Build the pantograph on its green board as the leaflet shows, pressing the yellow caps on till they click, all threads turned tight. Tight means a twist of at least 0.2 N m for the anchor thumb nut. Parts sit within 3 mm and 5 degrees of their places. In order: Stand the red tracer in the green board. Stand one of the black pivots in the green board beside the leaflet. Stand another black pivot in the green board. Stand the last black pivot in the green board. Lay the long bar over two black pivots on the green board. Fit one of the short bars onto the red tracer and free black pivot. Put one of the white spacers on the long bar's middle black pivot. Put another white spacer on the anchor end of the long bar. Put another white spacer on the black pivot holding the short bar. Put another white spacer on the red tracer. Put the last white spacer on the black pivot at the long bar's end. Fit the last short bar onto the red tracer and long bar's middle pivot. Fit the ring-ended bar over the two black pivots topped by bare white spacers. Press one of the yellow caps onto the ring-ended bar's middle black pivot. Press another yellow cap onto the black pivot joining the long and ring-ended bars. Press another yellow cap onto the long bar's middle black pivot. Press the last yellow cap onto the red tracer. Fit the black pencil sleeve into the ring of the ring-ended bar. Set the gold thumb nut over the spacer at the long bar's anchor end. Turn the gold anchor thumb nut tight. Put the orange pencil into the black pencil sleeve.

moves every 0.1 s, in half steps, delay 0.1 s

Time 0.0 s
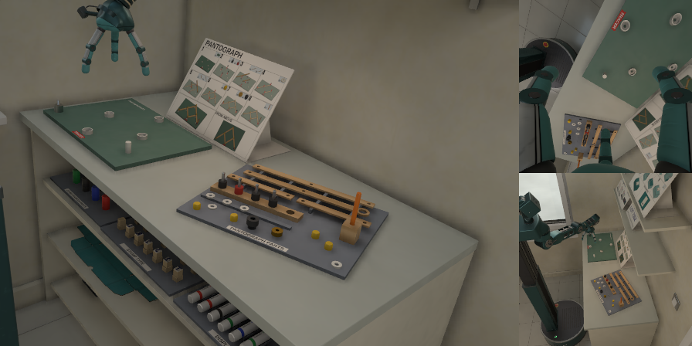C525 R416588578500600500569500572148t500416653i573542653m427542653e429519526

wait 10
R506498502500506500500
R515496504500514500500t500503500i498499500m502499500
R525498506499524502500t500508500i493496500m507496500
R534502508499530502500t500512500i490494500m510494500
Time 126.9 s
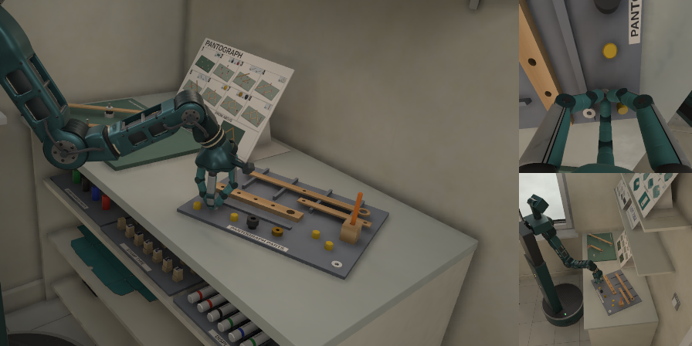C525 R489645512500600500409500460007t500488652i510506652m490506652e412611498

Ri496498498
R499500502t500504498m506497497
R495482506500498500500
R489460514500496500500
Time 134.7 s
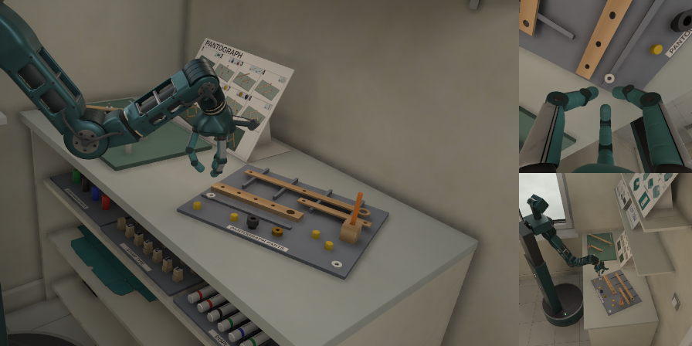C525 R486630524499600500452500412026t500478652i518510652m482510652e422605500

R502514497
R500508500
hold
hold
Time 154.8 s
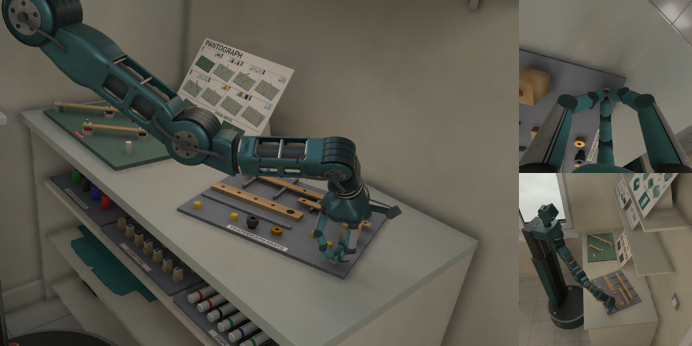C525 R556641468500600500432500427007t500490652i512507652m490506652e479588469

R442462584499488502500
R440470587500488500500
R438478589502488501500
R437480590500486503500
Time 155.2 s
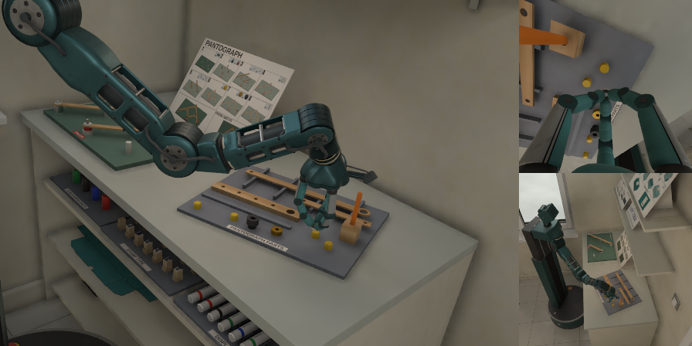C525 R545633484501600499438500422007t500490652i512507652m490506652e472600477

R437482590500486503500
R437484590502486501500
R437486590502488501500
R437488590500488503500
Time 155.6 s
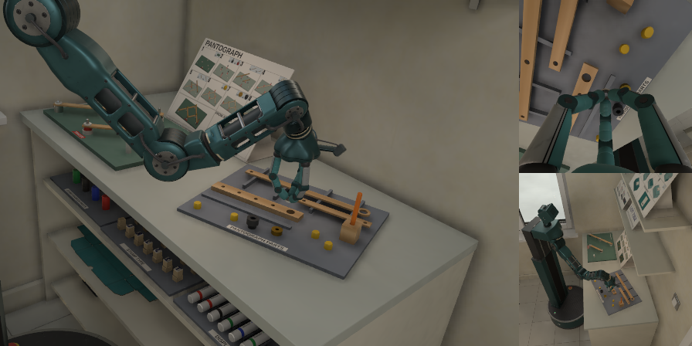C525 R531629504501600500446500416007t500490652i512507652m490506652e465607487

R437488590500486503500
R436490589500486500500
R437490590500486500500t500503499i497498498m504498498
R437490590502486501500
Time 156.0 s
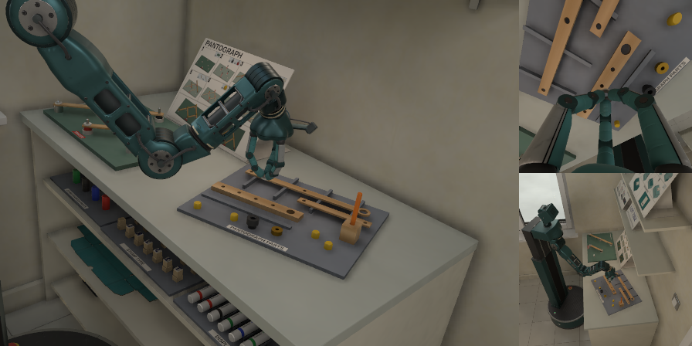C525 R517626524501600499455500411007t500490652i512507652m490506652e459611496

R438490589502488501500
R437494588502488501500
R437494590499486502500
R437494590499486502500
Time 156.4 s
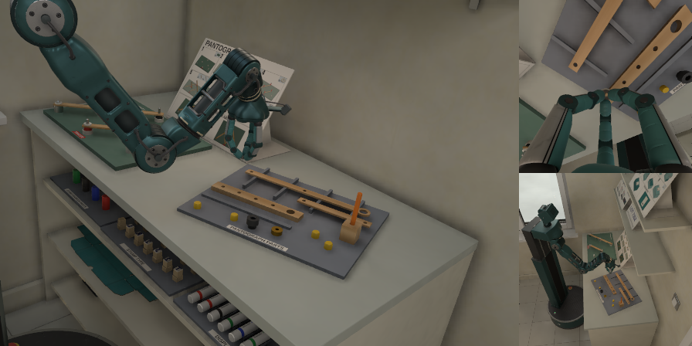C525 R501624546500600500465500406007t500490652i512507652m490506652e452612509

R437492590502486501500
R437492590503486500500
R437494590500486500500
R437494590500486500500
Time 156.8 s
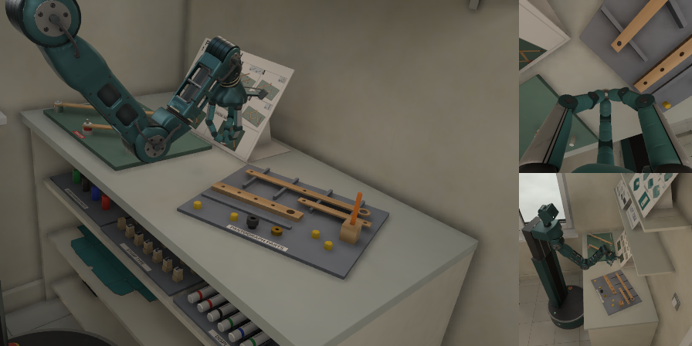C525 R489623563500600500474500404007t500490652i512507652m490506652e448611517

R437494590502486501500
R438496589502486501500
R438496589501486498500
R437496590500486500500
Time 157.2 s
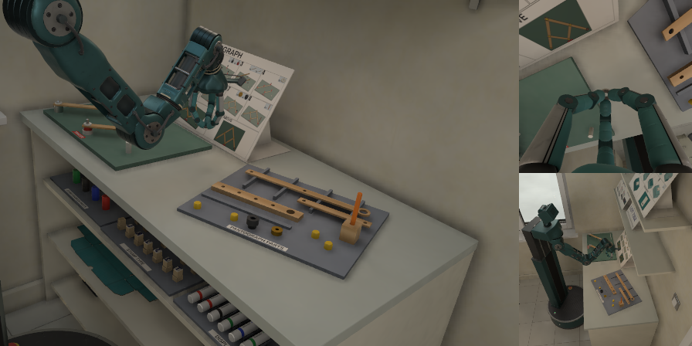C525 R476622583500600499484499401007t500490652i512507652m490506652e443608528

R437496590502486501500
R437498590502486501500
R436500589503486500500i496498498m505497497
R437500590503488500500i495497498
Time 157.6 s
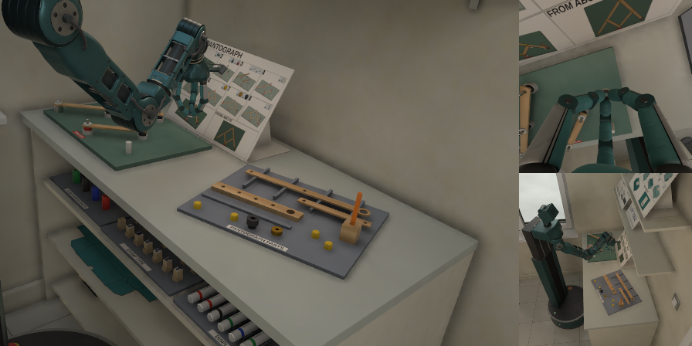C525 R462621603500600499495499400007t500490652i512507652m490506652e437602539

R438502589500488500500t500504498
R437504590500486500500
R437508590503486500500
R440514587503486500500
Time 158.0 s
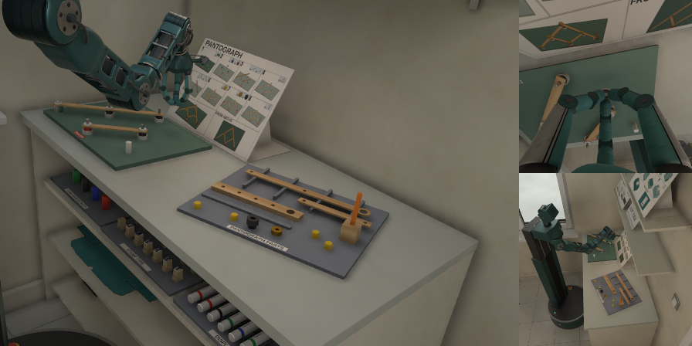C525 R448622623500600498505498400007t500490652i512507652m490506652e430593550

R448520576503488500500
R459526562503492500500
R473526540503494500500
R487524520
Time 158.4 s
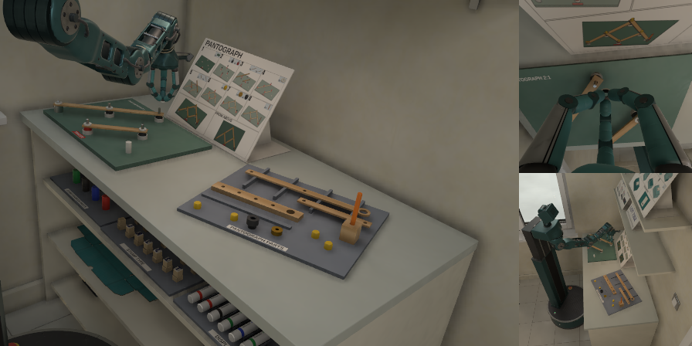C525 R436626639500600499513499401007t500490652i512507652m490506652e425581559

R497516508
R500510503502500501500
R502506501
hold
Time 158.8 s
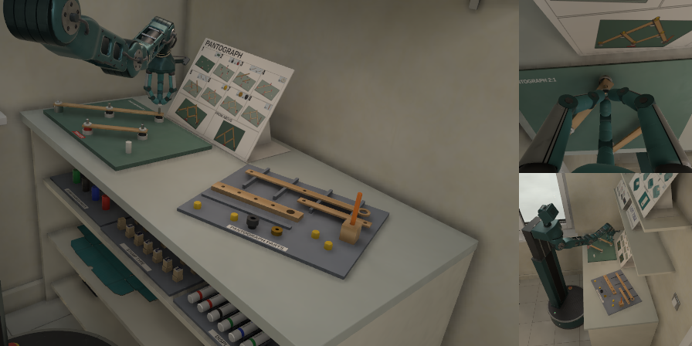C525 R434630642500600500515500401007t500490652i512507652m490506652e424578561

hold
hold
hold
R498504499
R497510498
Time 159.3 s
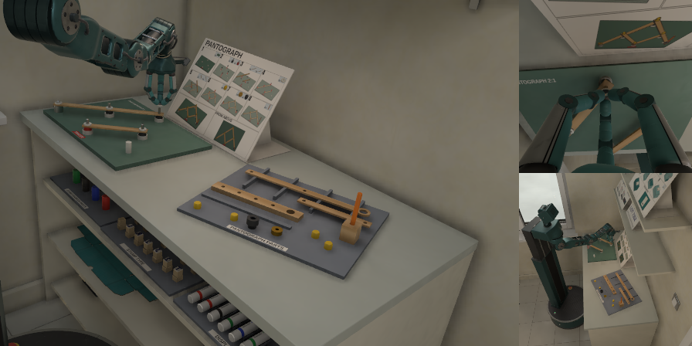C525 R434630642500600500515500401007t500490652i512507652m490506652e424578561

R497512498
R498510499
R500510500
R500512500
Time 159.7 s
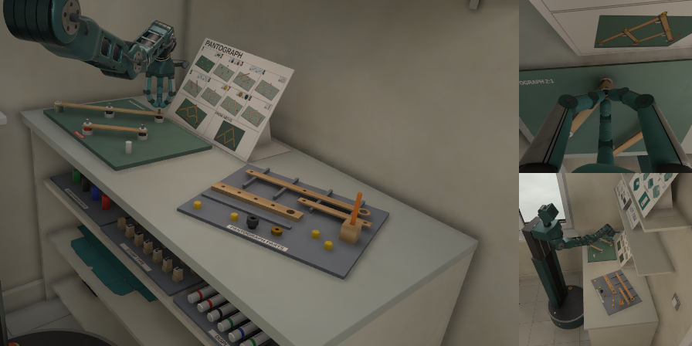C525 R434633642500600500515500401007t500490652i512507652m490506652e424579560

R500512500
R500510500
R501510498
R501512498
